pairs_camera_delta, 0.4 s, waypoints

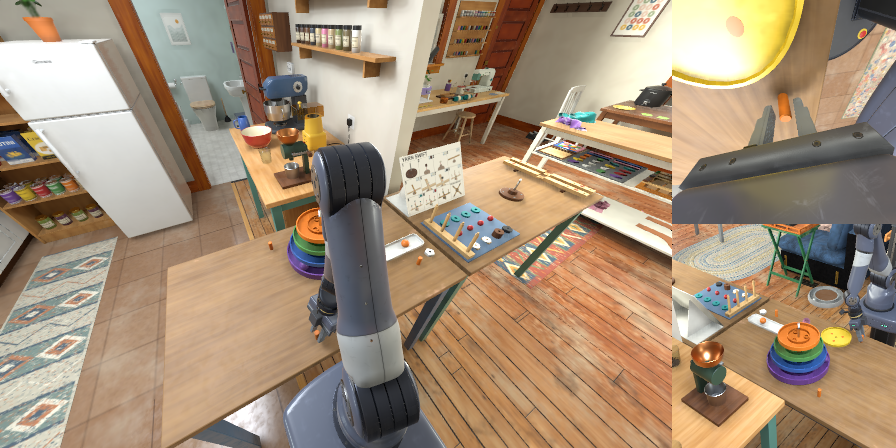R -57 338 694, -27 84 47, 61 52 -59, 29. Base. Head -30 42. Camera 749, 0 -74 -67

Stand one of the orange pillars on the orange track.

position x=+0 y=+0 z=-1 rotation rx=+0.1 ry=+0.0 rz=+0.0 grip=-29 | base forward=+0 left=+0 turn_left=+0.0
